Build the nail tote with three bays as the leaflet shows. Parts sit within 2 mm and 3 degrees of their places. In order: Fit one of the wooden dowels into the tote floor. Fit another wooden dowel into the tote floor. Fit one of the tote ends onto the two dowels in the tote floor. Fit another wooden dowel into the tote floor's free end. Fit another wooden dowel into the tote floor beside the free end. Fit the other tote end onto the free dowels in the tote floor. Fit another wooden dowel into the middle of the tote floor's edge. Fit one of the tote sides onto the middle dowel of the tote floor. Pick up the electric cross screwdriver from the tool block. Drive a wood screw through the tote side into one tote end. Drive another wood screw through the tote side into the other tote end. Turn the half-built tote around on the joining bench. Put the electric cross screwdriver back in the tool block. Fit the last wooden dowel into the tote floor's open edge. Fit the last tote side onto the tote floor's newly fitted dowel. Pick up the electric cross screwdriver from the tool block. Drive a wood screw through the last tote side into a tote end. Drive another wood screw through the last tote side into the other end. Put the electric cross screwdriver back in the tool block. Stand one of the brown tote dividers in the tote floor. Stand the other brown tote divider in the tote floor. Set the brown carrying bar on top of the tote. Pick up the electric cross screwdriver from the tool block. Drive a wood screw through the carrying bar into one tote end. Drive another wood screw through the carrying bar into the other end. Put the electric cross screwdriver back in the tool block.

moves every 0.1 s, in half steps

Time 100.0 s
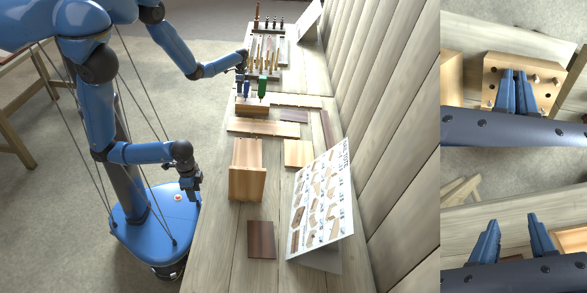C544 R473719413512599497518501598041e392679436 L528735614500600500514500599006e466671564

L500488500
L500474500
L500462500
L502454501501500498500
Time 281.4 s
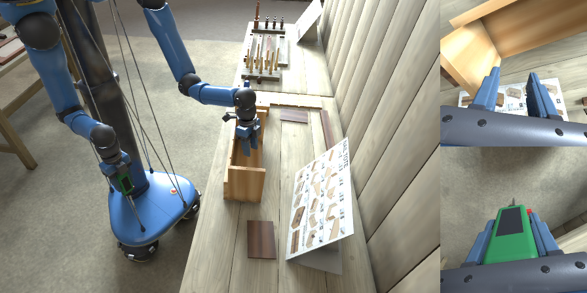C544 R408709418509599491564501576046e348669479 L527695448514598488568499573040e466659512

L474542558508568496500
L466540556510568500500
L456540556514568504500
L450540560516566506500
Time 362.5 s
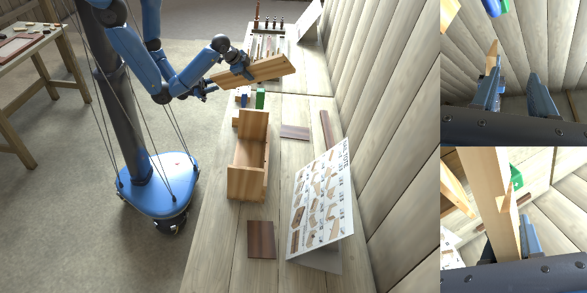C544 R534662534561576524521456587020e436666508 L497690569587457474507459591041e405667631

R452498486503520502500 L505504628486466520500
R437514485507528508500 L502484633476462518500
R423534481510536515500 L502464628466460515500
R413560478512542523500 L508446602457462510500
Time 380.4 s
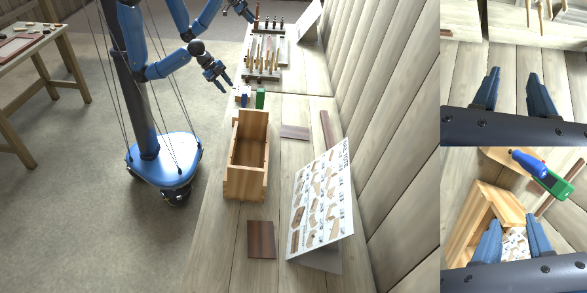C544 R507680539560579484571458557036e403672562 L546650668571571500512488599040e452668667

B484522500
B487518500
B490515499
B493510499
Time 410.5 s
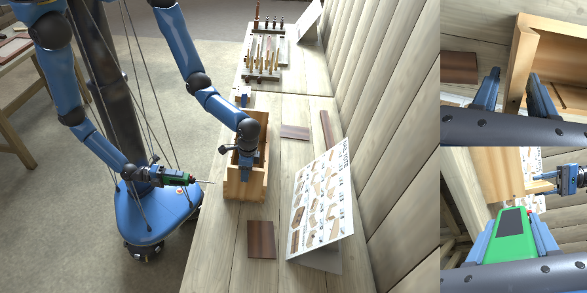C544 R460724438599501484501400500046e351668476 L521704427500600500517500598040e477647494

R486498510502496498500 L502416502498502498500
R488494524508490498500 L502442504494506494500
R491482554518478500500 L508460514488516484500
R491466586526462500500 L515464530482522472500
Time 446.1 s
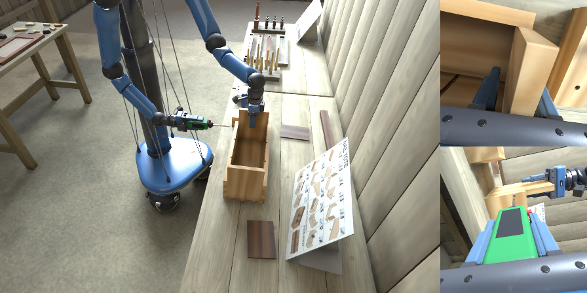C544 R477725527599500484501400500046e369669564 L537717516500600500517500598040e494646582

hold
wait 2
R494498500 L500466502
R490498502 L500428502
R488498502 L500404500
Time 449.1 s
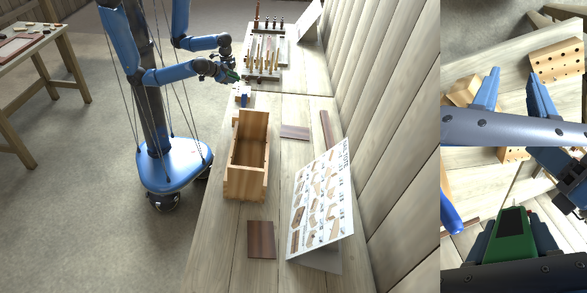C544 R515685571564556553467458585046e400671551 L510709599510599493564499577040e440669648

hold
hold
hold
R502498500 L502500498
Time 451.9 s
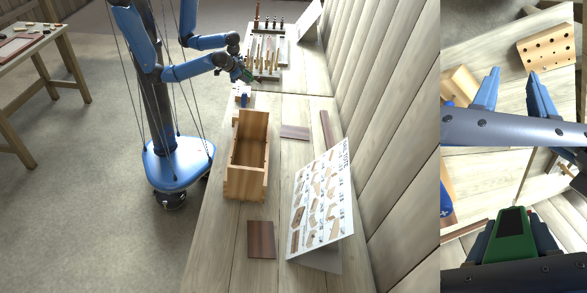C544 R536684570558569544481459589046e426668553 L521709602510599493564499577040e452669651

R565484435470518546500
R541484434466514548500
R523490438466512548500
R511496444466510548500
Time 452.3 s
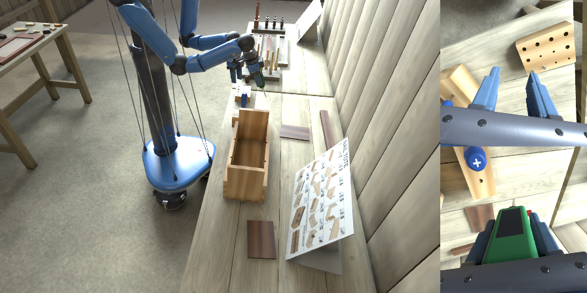C544 R547681556531593519503479598046e454654551 L522709602510599493564499577040e452669651

R506508456470510548500
R504520470476512546500
R500536486486508530500
R498540494494504512500
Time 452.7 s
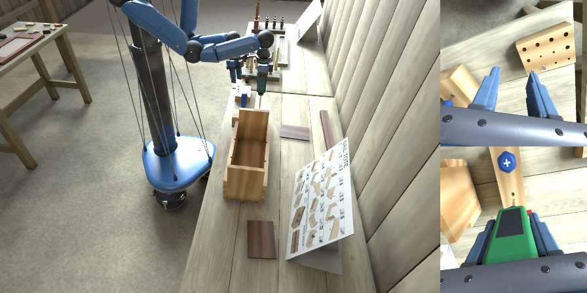C544 R548686549501600501514499599046e469641552 L522709603510599493564499577040e452669651

R496526498
R496506500500500500500
hold
hold
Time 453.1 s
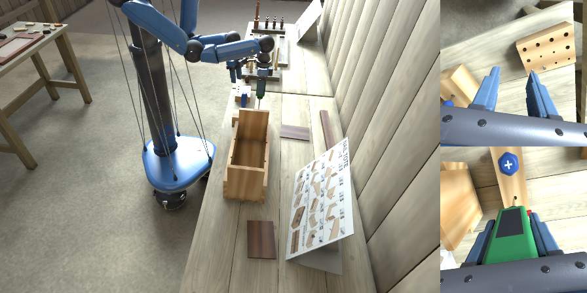C544 R548690548499600500515500599046e469641553 L522709602510599493564499577040e452669651

hold
hold
hold
R500496502
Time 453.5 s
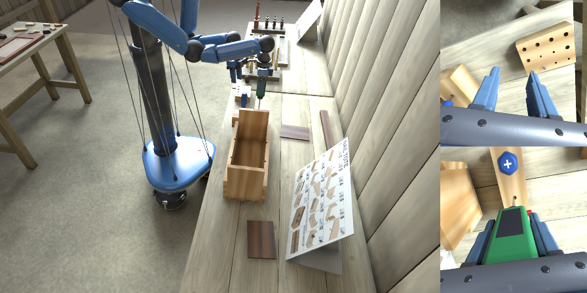C544 R548690548499600500515500599046e469641553 L522709602510599493564499577040e452669651

hold
hold
R500498500
hold
R500502500
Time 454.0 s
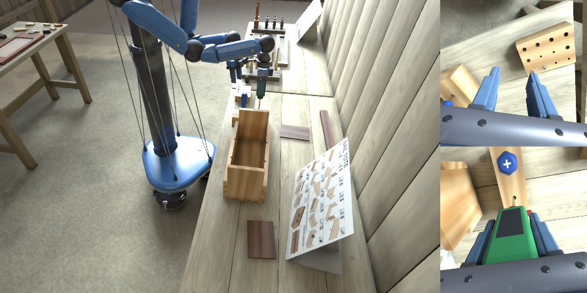C544 R548690548499600500515500599046e469640553 L522709602510599493564499577040e452669651

R502510502498500500500
R504518502
R504520502
R502520502
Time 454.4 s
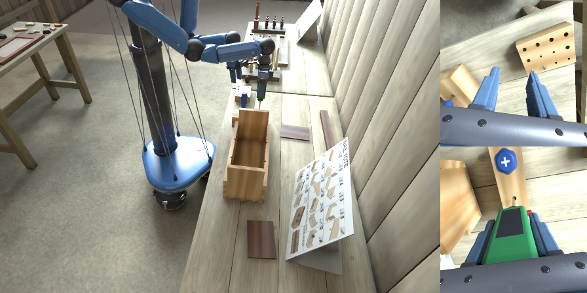C544 R549694549499600499515501599046e469640553 L522709602510599493564499577040e452669651

R500520500
R498514500
hold
hold
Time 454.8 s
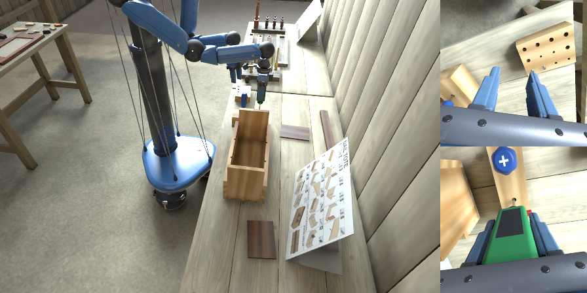C544 R549698549499600499515501599046e469640553 L522709602510599493564499577040e452669651

hold
hold
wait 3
R500514500
R500534500
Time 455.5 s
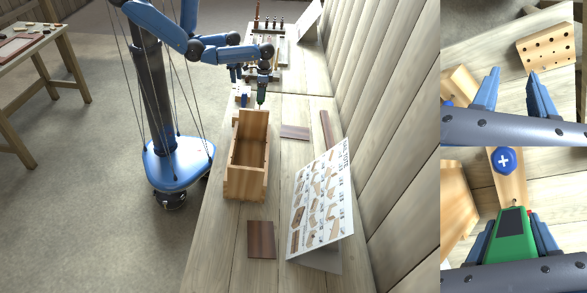C544 R549700549499600499515501599046e469640553 L522709602510599493564499577040e452669651

R500542500
R500538500
R500532500
R500526500
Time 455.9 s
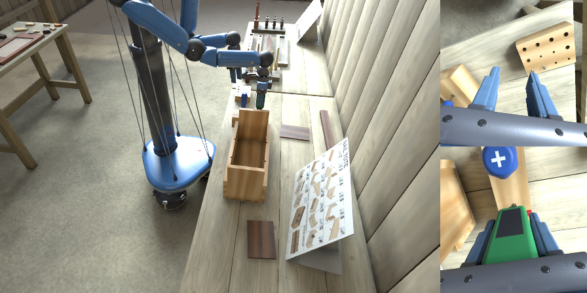C544 R549709549499600500515501599046e470639553 L522709602510599493564499577040e452669651

R498514500
hold
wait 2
R500498500500500500534
hold
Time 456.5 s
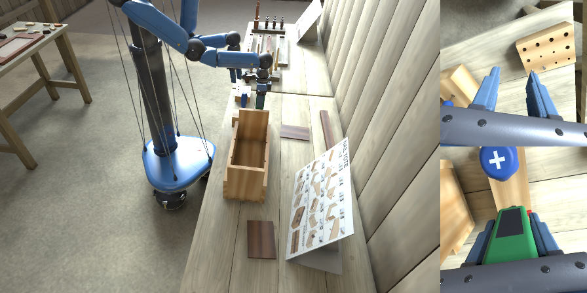C544 R549710549499600500515500599046e470639553 L522709602510599493564499577040e452669651

hold
hold
hold
hold
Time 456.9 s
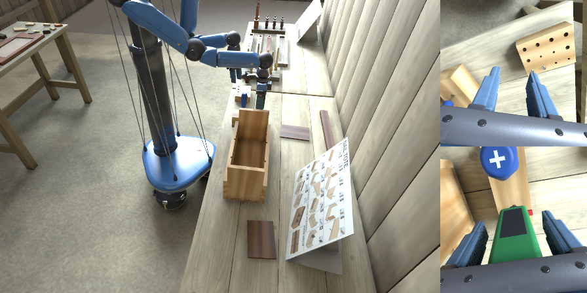C544 R549710549499600500515500599080e470639553 L522709602510599493564499577040e452669651

hold
hold
R500464500 L500500500500500500540
R500424500 L500500500500500500540
R500396500 L500498500500500500540
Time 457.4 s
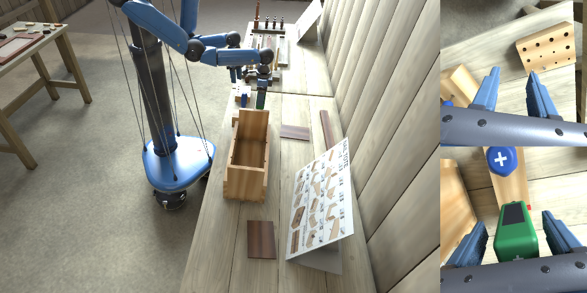C544 R549702549500600500515500599080e469640553 L522709602510599493564499577040e452669651

R498388500500500500500 L498498498500500500540
R498406500500502492500 L496500490498496500540
R496436496500504480500 L490504476496492498528
R476466484500508472500 L482504460496490496500
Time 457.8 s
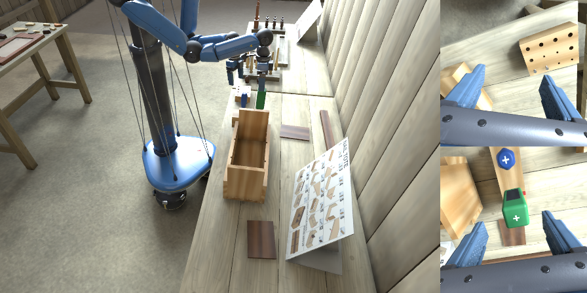C544 R549682548507600499516499599080e467643553 L521709600511599491562500579087e453669652

R458480474498512464500 L475502448496486496500
R436494465496512464500 L473502442496482496500
R412510455494512472500 L471502440496482492500
R393526451492508480500 L475504442496482490500
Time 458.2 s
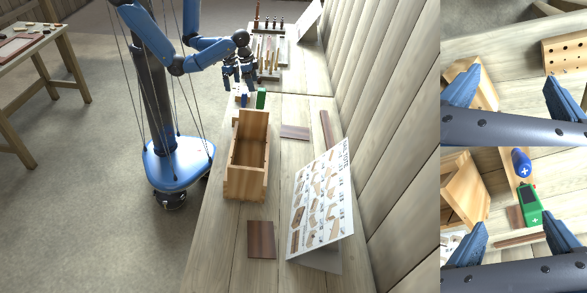C544 R535680541531595495524497597080e445660552 L515710588516598491552499586092e457669655

R388534453488504490500 L481508444496482488500
R384540457486498498500 L487512446496484484500
R384542461486494504500 L493518444496484482500
R384542461486494508500 L499522444494484480500
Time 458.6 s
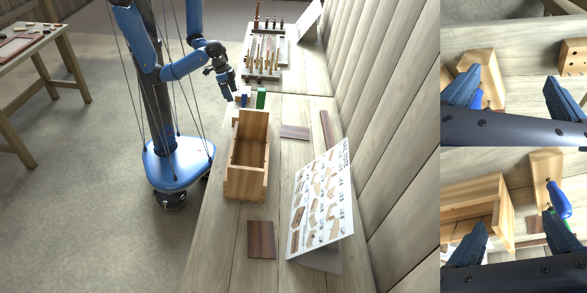C544 R510688532535593487523505597080e419670553 L512713575529595491540496592092e464670653

R384542457490498512500 L501524446494484480500
R382542453494504514500 L499524448494486482500
R383540451498510514500 L500522452494488482500
R383538451504518514500 L500520458492488484500
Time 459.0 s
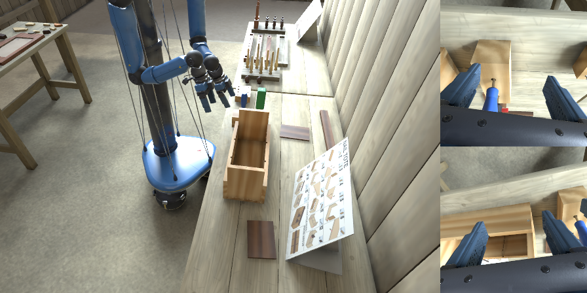C544 R484697522527595482525512596080e399672557 L512718564544590491529495596092e468671647

R384536453508526514500 L498516464492488486500
R382536459512534512500 L496516468494488486500
R380536467514542510500 L496516472494490488500
R388532477516544510500 L496512476494490490500
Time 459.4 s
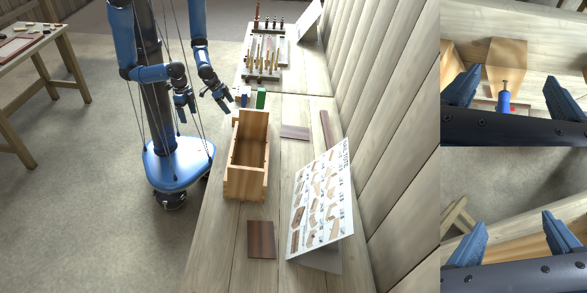C544 R458705513515598485546506588080e387670566 L512722557554584491520498598092e470672641

R406524487514540508500 L498508482496492492500
R436516493510530504500 L498506488496494496500
R472508498506516502500
R494502500 L500500500500500500500
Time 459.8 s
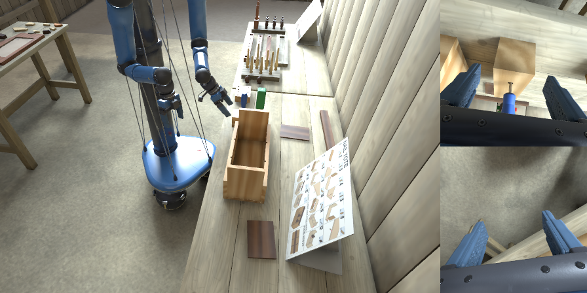C544 R444709511509599491564501577080e385669573 L511723554557582491515500599092e470672638

hold
hold
hold
hold
R500500498 L500500502
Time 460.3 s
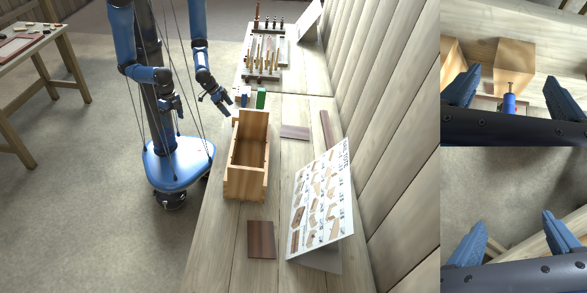C544 R444709511509599491565501576080e385669572 L511723554557582492515500599092e470672638

hold
hold
hold
L516520500
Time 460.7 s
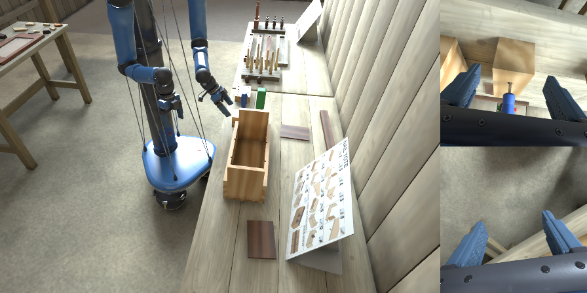C544 R444709511509599491565501576080e385669572 L512724554557582491515500599092e470672638

L534540498500500502500
L542552496
L540554494
L530544496
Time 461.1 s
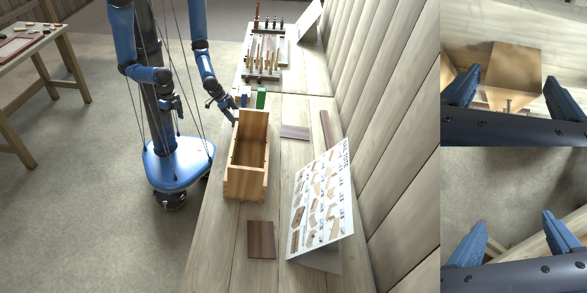C544 R444709511509599491565501576080e385669572 L520735553556582492515500599092e471672635

L518526498
L508512498
hold
hold
hold
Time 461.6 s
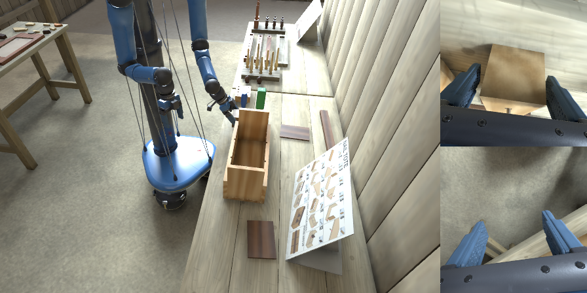C544 R444709511509599491565501576080e385669572 L522738553556582492515500599092e471672633

L500500502500500500460
L500500502500500500460
L500498500500500500460
hold
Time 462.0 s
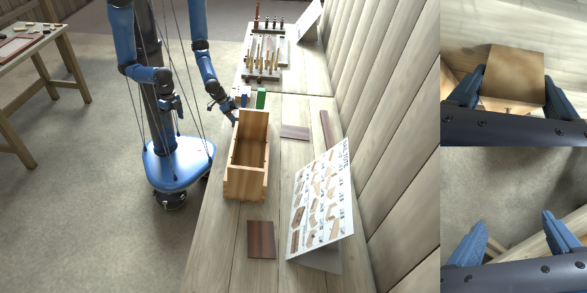C544 R444709511509599491565501576080e385669572 L522738553556582492515500599074e471672634

L500500500500500500460
L500500500500500500490
L500500500500500500490
L500500500500500500490
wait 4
L502500510
L504500520
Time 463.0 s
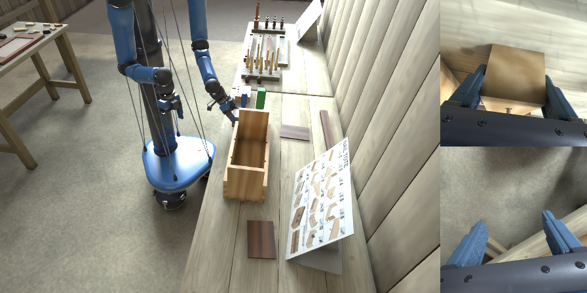C544 R444709511509599491565501576080e385669572 L522738554556582491516500599074e471672634

L504500528
L506500530
L506500530
L504500530
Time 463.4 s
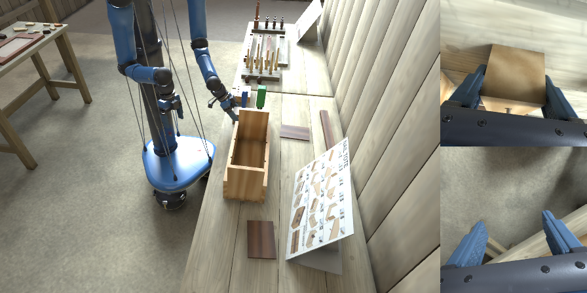C544 R444709511509599491565501576080e385669572 L523738559556582491516500599074e470672639

L506500530
L506498528
L506498528
L506498528
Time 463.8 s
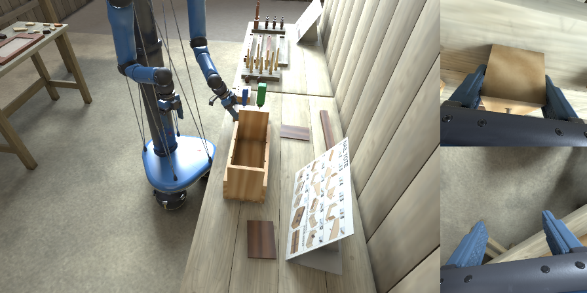C544 R444709511509599491565501576080e385669572 L524738565556583491516500599074e468672644

L506498530
L504498528
L504498526
L506498528
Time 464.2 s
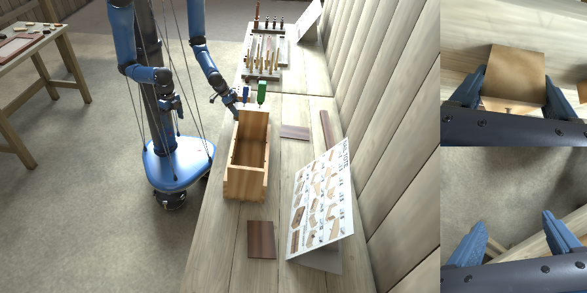C544 R444709511509599491565501576080e385669572 L525738570556582491516500599074e467671648

L506498528
L504498526
L504498528
L504498528
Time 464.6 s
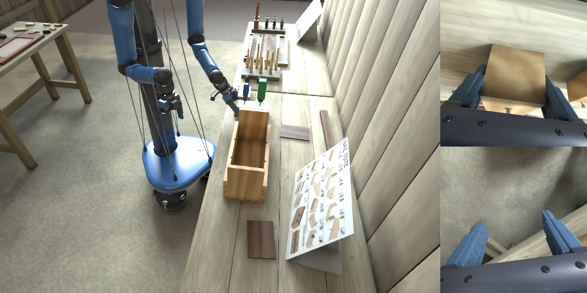C544 R444709511509599491565501576080e385669572 L526738576556582491516500599074e465671652

L504498526
L506498526
L506498526
L504498524
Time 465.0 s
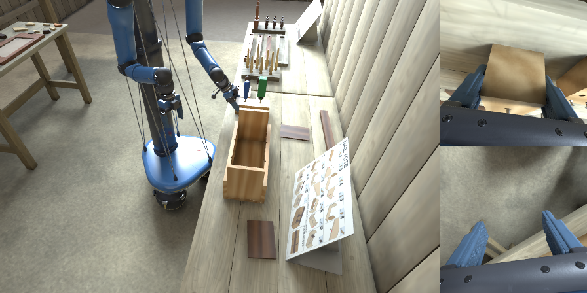C544 R444709511509599491565501576080e385669572 L527738581556582491516500599074e462670656

L502498516
hold
hold
L500498500498498498518
hold
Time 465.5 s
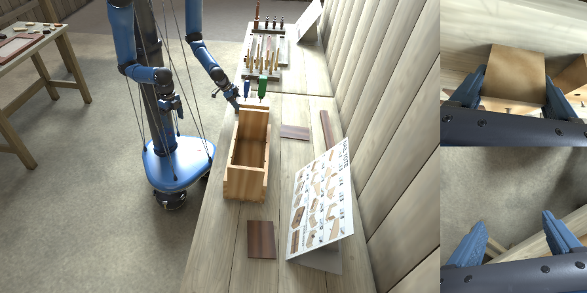C544 R444709511509599491565501576080e385669572 L528738582556582491516500599074e461669657

hold
hold
L500498500
L500498500500500500500
L500500500
